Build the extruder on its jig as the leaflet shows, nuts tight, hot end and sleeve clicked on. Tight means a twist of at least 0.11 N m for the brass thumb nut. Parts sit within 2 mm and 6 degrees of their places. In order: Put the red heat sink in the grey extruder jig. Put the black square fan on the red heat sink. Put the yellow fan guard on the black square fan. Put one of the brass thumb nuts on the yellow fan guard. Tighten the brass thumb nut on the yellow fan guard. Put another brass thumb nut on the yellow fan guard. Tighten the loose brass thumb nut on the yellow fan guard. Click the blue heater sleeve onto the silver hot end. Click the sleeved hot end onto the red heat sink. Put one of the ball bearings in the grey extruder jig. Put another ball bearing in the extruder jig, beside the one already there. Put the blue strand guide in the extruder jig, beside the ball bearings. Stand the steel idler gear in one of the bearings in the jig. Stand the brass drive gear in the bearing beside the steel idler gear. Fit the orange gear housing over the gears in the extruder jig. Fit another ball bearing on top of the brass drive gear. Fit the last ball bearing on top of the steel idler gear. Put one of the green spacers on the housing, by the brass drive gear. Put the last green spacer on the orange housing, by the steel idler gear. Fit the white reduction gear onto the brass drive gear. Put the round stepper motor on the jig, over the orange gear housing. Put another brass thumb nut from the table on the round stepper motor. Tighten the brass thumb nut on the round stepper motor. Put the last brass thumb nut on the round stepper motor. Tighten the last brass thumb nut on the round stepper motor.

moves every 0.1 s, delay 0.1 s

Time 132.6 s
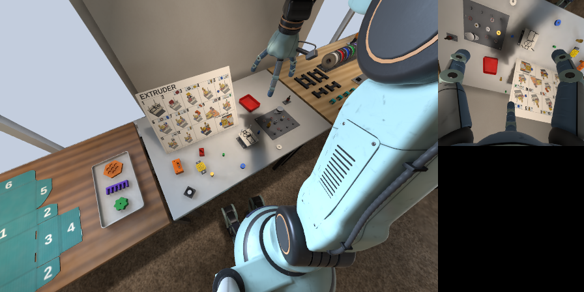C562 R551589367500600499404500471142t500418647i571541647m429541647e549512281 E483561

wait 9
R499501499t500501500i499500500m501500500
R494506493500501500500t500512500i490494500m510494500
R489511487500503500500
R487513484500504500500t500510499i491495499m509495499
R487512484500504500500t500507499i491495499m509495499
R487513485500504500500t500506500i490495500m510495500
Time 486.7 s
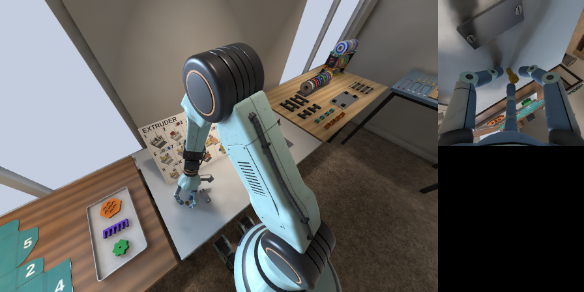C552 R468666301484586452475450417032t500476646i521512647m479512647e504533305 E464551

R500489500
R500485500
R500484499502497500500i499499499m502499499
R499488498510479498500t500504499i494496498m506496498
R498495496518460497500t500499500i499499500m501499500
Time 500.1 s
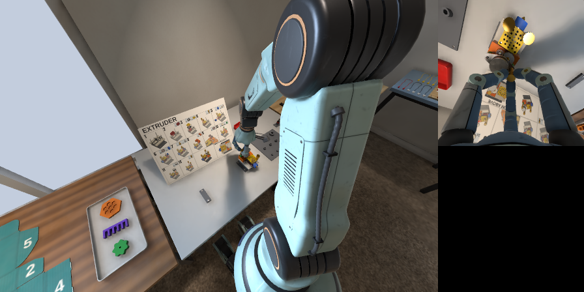C552 R531644355501600500409500459011t500487647i512506646m488506647e534517296 E464551

R500499499500561501500
R500499499500561501500
R500499500500559500500
R499499500500560500500
R499499500501559501500
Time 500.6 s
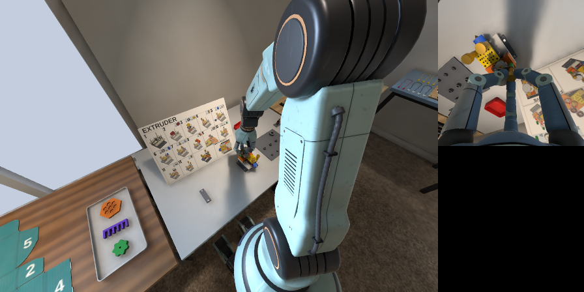C552 R531644355500600500423500564011t500487647i512507646m489507647e534517296 E464551

R499499500501560501500
R499499500500561501500
R499499500500560501500
R499499500500560500500
R499499500500560500500
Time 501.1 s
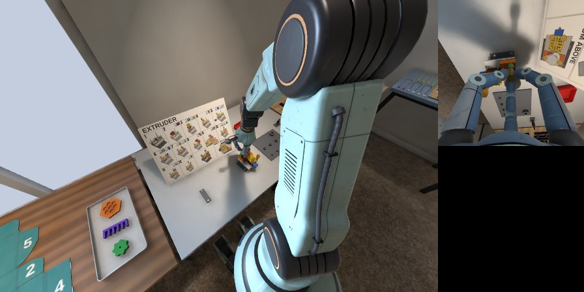C552 R531644355500600501525499597011t500487647i512507646m488506647e534517295 E464551

R500499500501559501500
R500499500501560501500
R499499500500560501500
R500499501500560500500
R500499501500560500500
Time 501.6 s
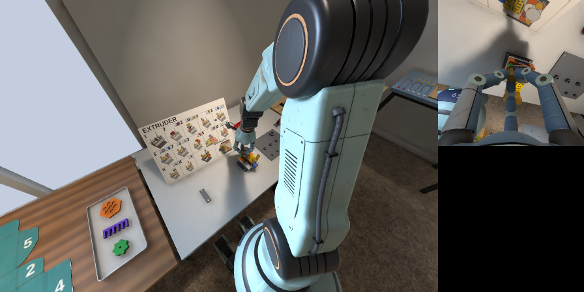C552 R531644355500600501598500520011t500487647i512507646m489507647e534517295 E464551

R500499500501560500500
R500499500501560500500
R500499500501560501500
R500499500500560501500
R500499500500552500500t500506497i492496496m507495496
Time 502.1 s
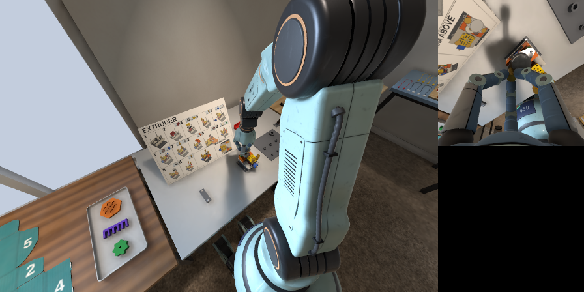C552 R531644355501600501561500421011t500487647i512507646m489507647e534517295 E464551

Rt500501499i498499499m502499499
R500499500500497500500t500499500i501501500m499501500
R500499500500469500500t500497500i503502500m497502500
R500499500500449500500t500496500i503502500m497502500
R500500500500441499500
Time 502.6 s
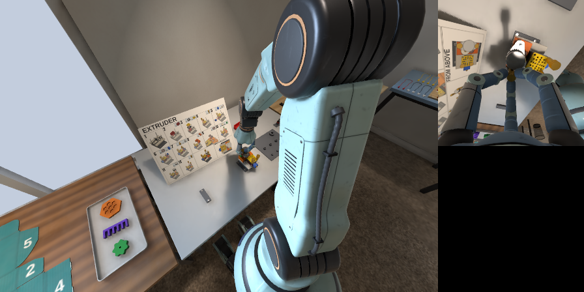C552 R531644355501600500558500419016t500484647i515508647m486508647e534517295 E464551

R501500500500441499500m498501500
R500500500499441500500
R500500499499441500500
R500500500500441500500
R500500500500440500500
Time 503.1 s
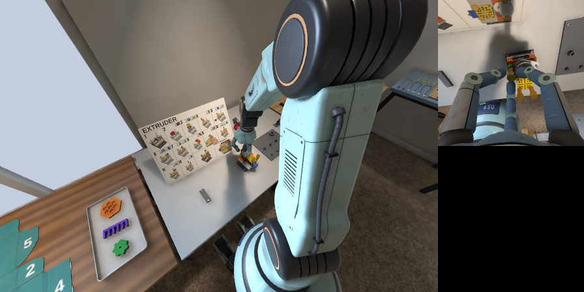C552 R531643355500600501599499516021t500482647i516509647m484509647e534517295 E464551

R500500500500442499500
R500501500500441499500
R500500500500441499500
R501500500499442500500
R500500500499440500500
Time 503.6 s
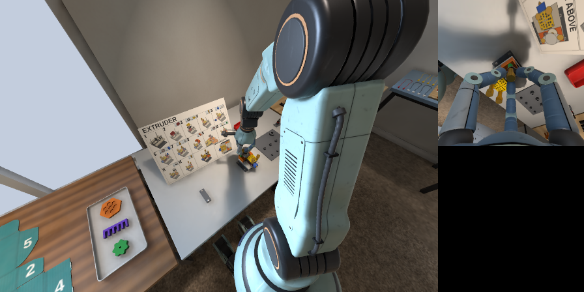C552 R531643355500600501530499595021t500482647i516509647m484509647e534517295 E464551

R500500500500440499500
R500500500500441499500
R500500500500441499500
R500500500500440500500
R500500500499441500500
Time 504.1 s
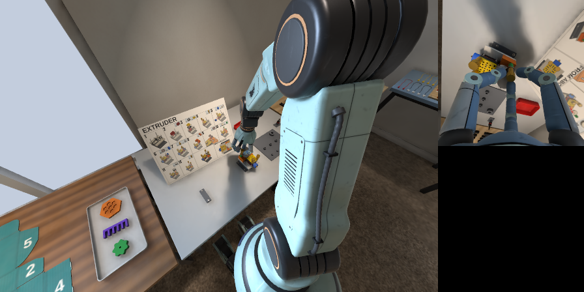C552 R531644355500600500428499569021t500482647i516509647m484509647e534517295 E464551

R500500500500440499500
R500500500500440499500
R500500500500440499500
R500500500500441499500
R500500500500442500500
